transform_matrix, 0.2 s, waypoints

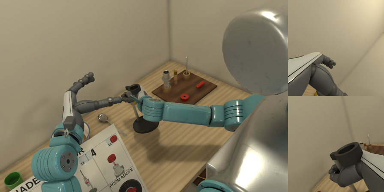R 649 -87 175, 81 32 -49, 36 -93 0, 0, tips 15 41 123, 24 50 126, 6 52 124. L 447 115 457, -4 -100 -5, -99 5 -12, 96, tips 15 12 123, 21 -106 124, 4 -106 125. Base. Camera -16 375 857, 58 -49 -65, -71 -70 -10
right matrix: 0.452 0.363 0.815 0.649 0.180 -0.932 0.315 -0.087 0.874 0.004 -0.487 0.175; gripper: 0.000; thumb: 0.015 0.041 0.123; index: 0.024 0.050 0.126; middle: 0.006 0.052 0.124
left matrix: -0.118 -0.992 -0.041 0.447 -0.042 0.046 -0.998 0.115 0.992 -0.116 -0.047 0.457; gripper: 0.096; thumb: 0.015 0.012 0.123; index: 0.021 -0.106 0.124; middle: 0.004 -0.106 0.125
base: 0.000 0.000 0.000

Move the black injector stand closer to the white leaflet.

right matrix: 0.424 0.411 0.807 0.603 0.191 -0.912 0.364 -0.019 0.885 0.000 -0.465 0.185; thumb: 0.017 0.054 0.118; index: 0.022 0.043 0.123; middle: 0.006 0.046 0.122
left matrix: -0.118 -0.992 -0.041 0.447 -0.041 0.046 -0.998 0.115 0.992 -0.116 -0.046 0.457
